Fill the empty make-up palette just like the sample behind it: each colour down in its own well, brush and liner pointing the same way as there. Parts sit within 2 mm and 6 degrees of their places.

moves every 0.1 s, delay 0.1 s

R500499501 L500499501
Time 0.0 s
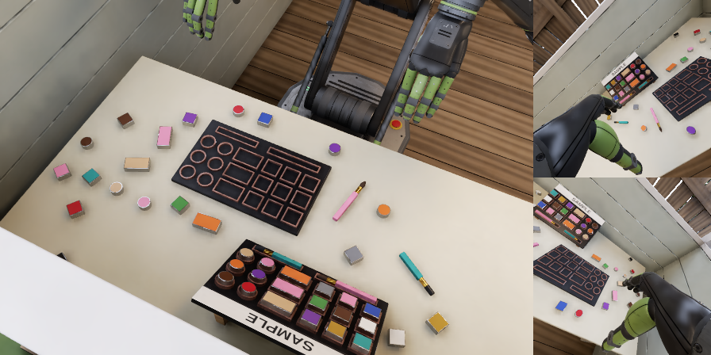C557 R476670450501600499451500413096t515488623i521606624m504606625r487607622l472604602e447652531 L562666399500600500550500587096t515512623i521394624m504394625r487393622l472396602e635663434

B503501500
B512504501
B523508503
B534511505
B542514505
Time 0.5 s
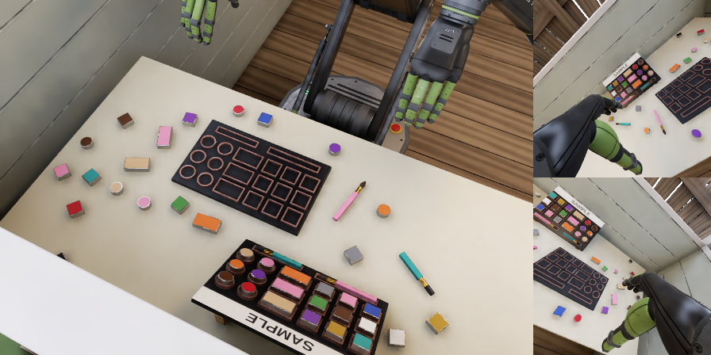C557 R476669444501600499451499413096t515488623i521606624m504606625r487607622l472604602e446652525 L562665393500600499550501587096t515512623i521394624m504394625r487393622l472396602e634663429

B548516506
B551517506
B550516506
B546515506
L501497504 B539513505
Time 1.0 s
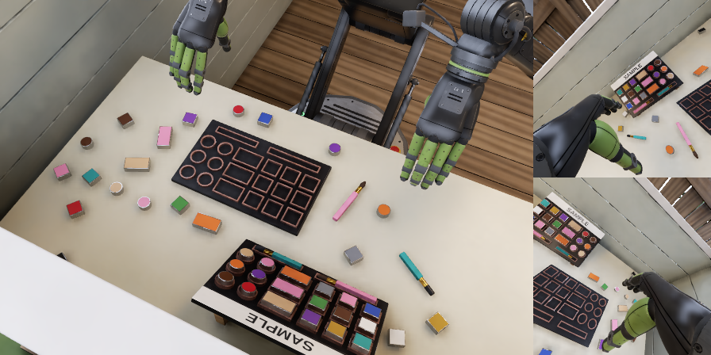C557 R473670413501600500453500412096t515488623i521606624m504606625r487607622l472604602e441652496 L559666364500600500548500588096t515512623i521394624m504394625r487393622l472396602e631663404

B531511504
B521507502
hold
hold
hold
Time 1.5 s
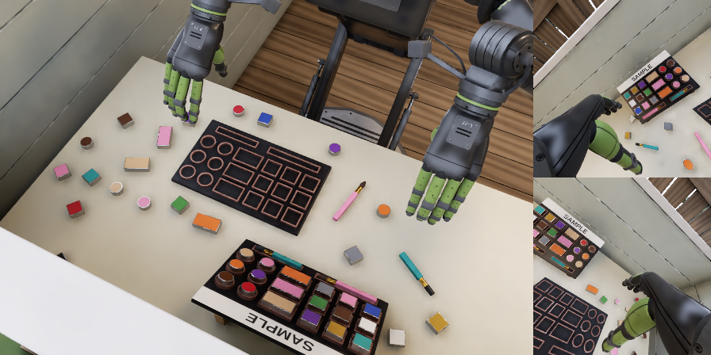C557 R472670400500600500454500411096t515488623i521606624m504606625r487607622l472604602e439652480 L559666351500600500547500588096t515512623i521394624m504394625r487393622l472396602e630663390

hold
hold
hold
hold
hold
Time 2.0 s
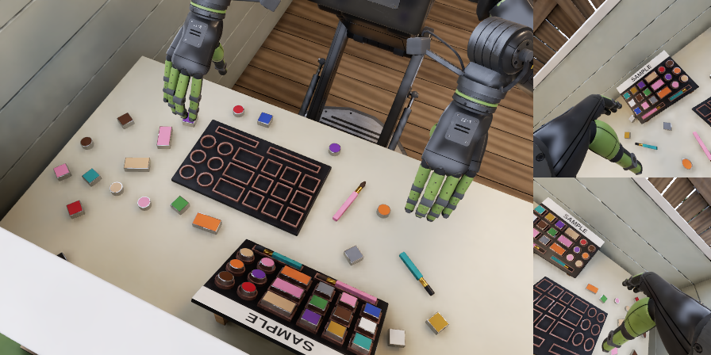C557 R471670401501600500454500411096t515488623i521606624m504606625r487607622l472604602e439652480 L559666352500600500547500588096t515512623i521394624m504394625r487393622l472396602e630663390

hold
hold
hold
Ri499500500m500495500r500499500
Ri497500500m500471496r500482501l500495503
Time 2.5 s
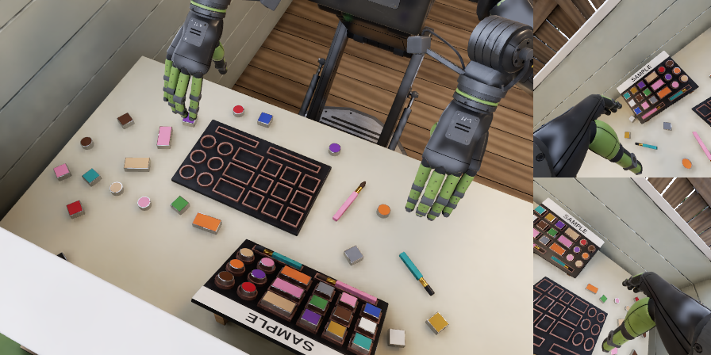C557 R472670401501600499454500411096t515488623i521606624m504606625r487607622l472604602e439652480 L559666353500600500547500588096t515512623i521394624m504394625r487393622l472396602e630663390

Ri495500500m501447477r501452490l503467506
Ri495500500m502447460r502438461l507440489
Rm502469455r502456449l507443460
Rm501489471r501482461l502470455
Rm500499489r501498481l500495471
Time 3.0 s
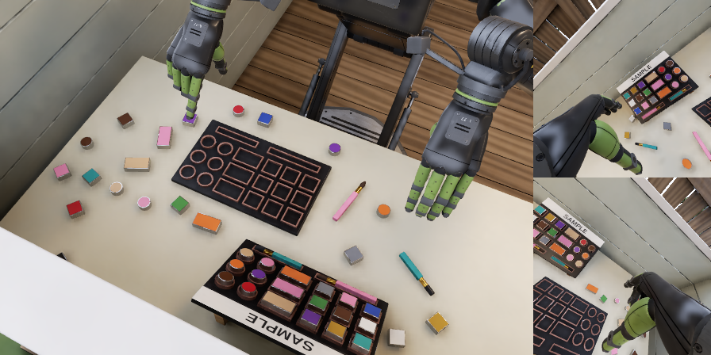C557 R472670401501600499454500411072t515488623i515605624m506545581r489541579l478539580e439652480 L559666353500600500547500588096t515512623i521394624m504394625r487393622l472396602e630663390

Rm500499497l501501489
Rr500500495l501500495
Rl501500497
hold
hold
R502500501500500498500
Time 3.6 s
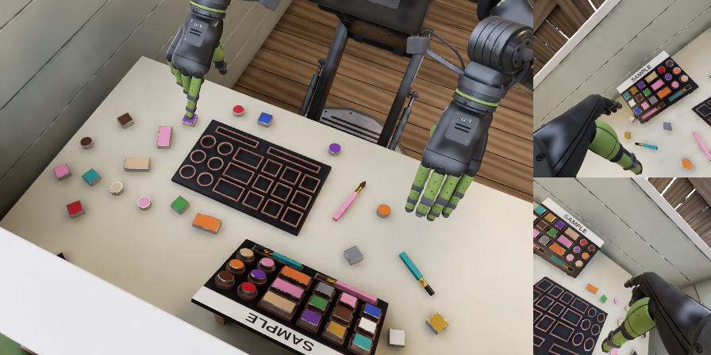C557 R472670401501600499454500411072t515488623i515605624m506543575r490540566l479539560e439652480 L559666352500600500547500588096t515512623i521394624m504394625r487393622l472396602e630663390

R506502501499500495500
R511505501499500491500e499503502
R515506501499501487500e498502504
R520506502499501483500e497506505
R526506503499502478500e496508506
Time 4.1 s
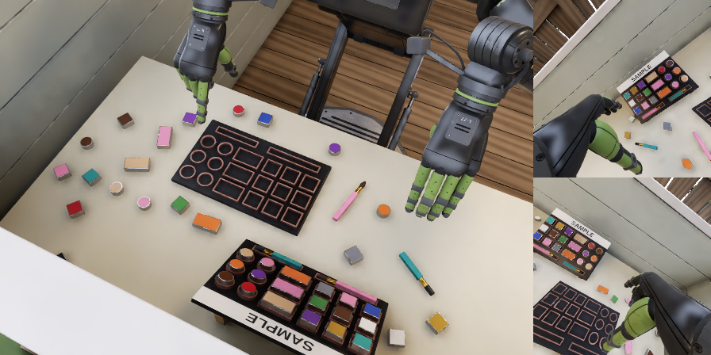C557 R478672401516599498454506412072t515488623i515605624m506543575r490540566l479539560e438653481 L559666352500600500547500588096t515512623i521394624m504394625r487393622l472396602e630663390

R530506504499503474500e495507509
R533504506501504469500e496509509
R536498507503506465500e495510511
R537492508505508461500e495510512
R536486510507511456500e495512514
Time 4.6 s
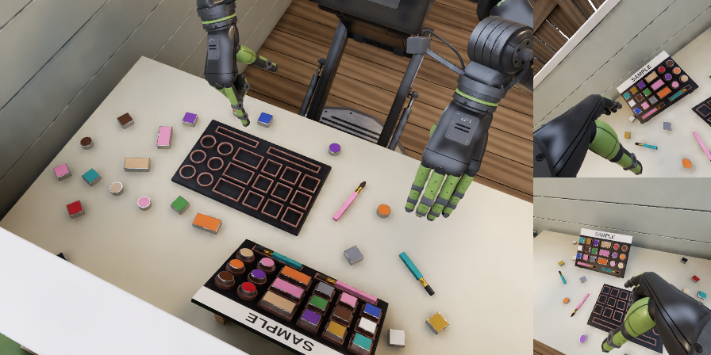C557 R497673403566575496457533416072t515488623i515605624m506543575r490540566l479539560e436657486 L559665352500600500547500588096t515512623i521394624m504394625r487393622l472396602e630663390

R532479510511513453500e494513517
R527471508514514450500e495512516
R518466505518516447500e495510518
R508463502522517444500e496512518
R496461498525518442500e496512520
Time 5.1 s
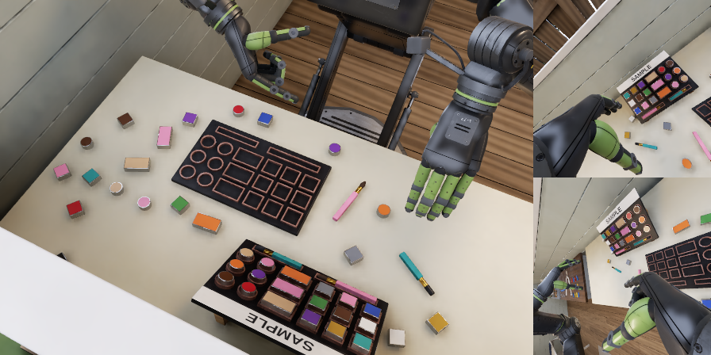C557 R512657406598497481491578439072t515488623i515605624m506543575r490540566l479539560e433663494 L559665353500600500547500588096t515512623i521394624m504394625r487393622l472396602e630663390

R483465494529518441500e497511519
R470471490531518440500e497511521
R459481487533518439500e498511521
R450493486534518438500e498510523
R445506486535518438500
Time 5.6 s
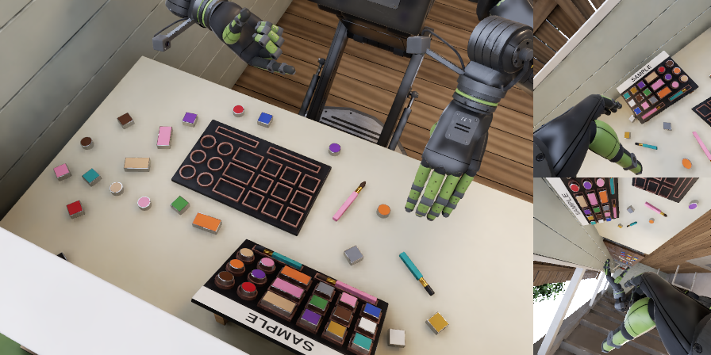C557 R496640399538437432568568475072t515488623i515605624m506543575r490540566l479539560e432668505 L559665353500600500547500588096t515512623i521394624m504394625r487393622l472396602e630663390

R443520489535519439500
R444534494534519440500
R447546500532520442500
R453554507531521444500
R460559515530523447500
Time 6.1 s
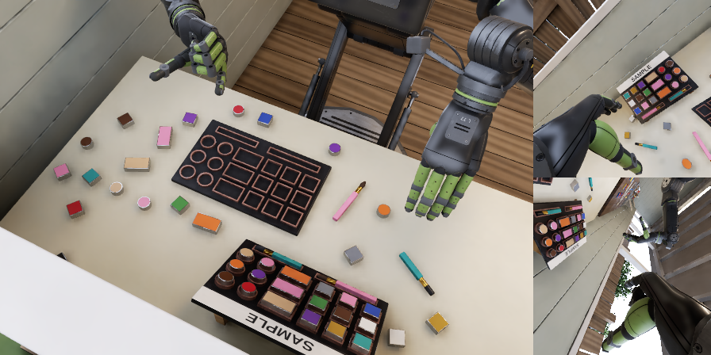C557 R462659394460497408591485461072t515488623i515605624m506543575r490540566l479539560e431671517 L559666353500600500547500588096t515512623i521394624m504394625r487393622l472396602e630663390

R468561523528523451500
R476560529527524455500
R484557533526524459500
R491553536524523463500
R496547538522523468500
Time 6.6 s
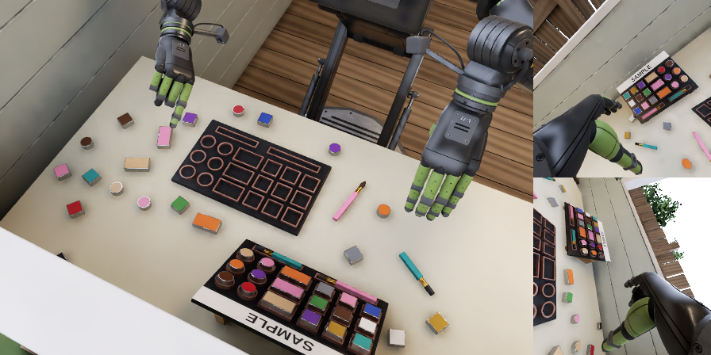C557 R448695410461575447533458416072t515488623i515605624m506543575r490540566l479539560e432671527 L559666353500600500547500588096t515512623i521394624m504394625r487393622l472396602e630663390

R500541538521521473500
R503534536519519477500
R504527532517517481500
R505521528515514485500
R505515524512511488500
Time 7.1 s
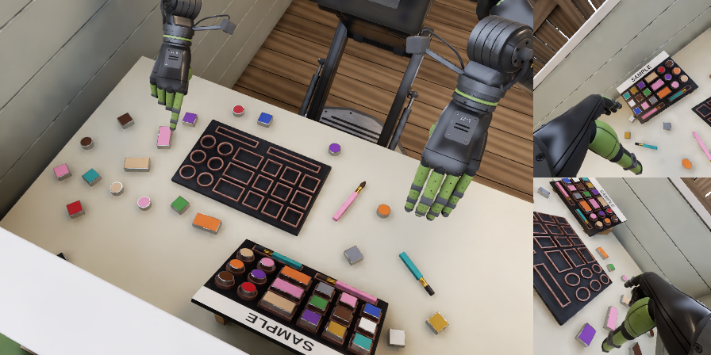C557 R450716430490599487485486402072t515488623i515605624m506543575r490540566l479539560e433669533 L559665353500600500547500588096t515512623i521394624m504394625r487393622l472396602e630663390

R504510518509509492500
R503506512506506495500
hold
R501500502
hold
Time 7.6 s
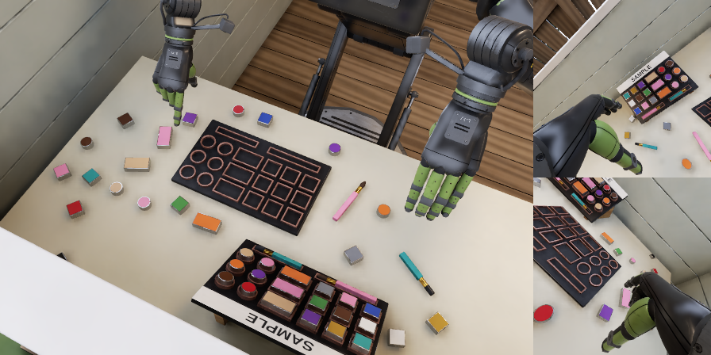C557 R452721438500600500473500404072t515488623i515605624m506543575r490540566l479539560e433668535 L559666353500600500547500588096t515512623i521394624m504394625r487393622l472396602e630663390

hold
hold
hold
hold
R501497501
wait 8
R501500500t500501501i500498501
R501506500t500512502i500483502
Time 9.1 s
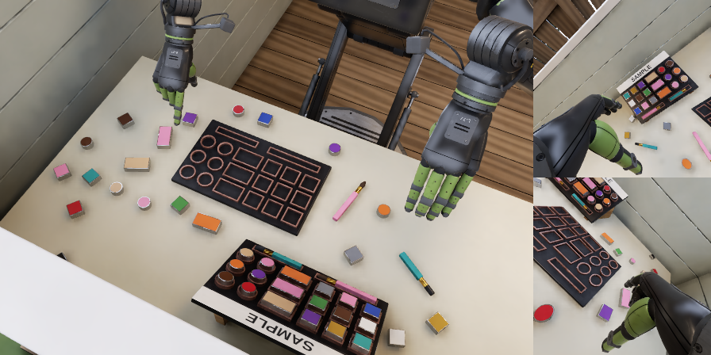C557 R452720438500600500473500404072t515488623i515605624m506543575r490540566l479539560e433668535 L559666353500600500547500588096t515512623i521394624m504394625r487393622l472396602e630663390

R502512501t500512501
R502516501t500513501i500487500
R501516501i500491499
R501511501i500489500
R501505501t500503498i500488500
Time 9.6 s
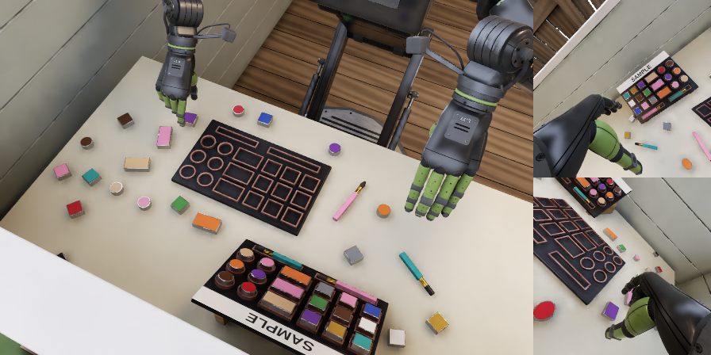C557 R452728438500600500473500404045t515504626i515585625m506543575r490540566l479539560e433671534 L559666353500600500547500588096t515512623i521394624m504394625r487393622l472396602e630663390

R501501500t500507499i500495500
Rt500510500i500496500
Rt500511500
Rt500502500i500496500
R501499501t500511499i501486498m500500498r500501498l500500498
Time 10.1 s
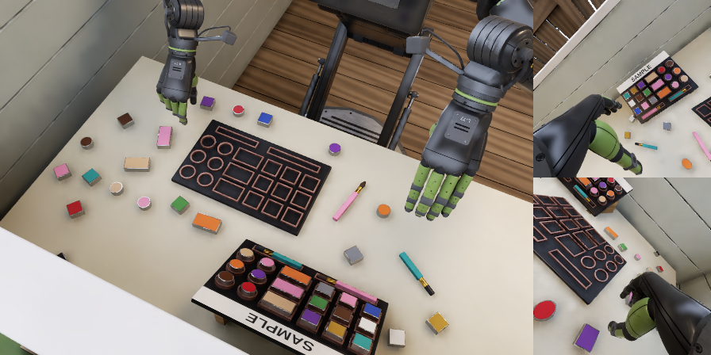C557 R452728437500600500473500404029t515515625i515575625m506543574r490540566l479539560e433671534 L559666353500600500547500588096t515512623i521394624m504394625r487393622l472396602e630663390

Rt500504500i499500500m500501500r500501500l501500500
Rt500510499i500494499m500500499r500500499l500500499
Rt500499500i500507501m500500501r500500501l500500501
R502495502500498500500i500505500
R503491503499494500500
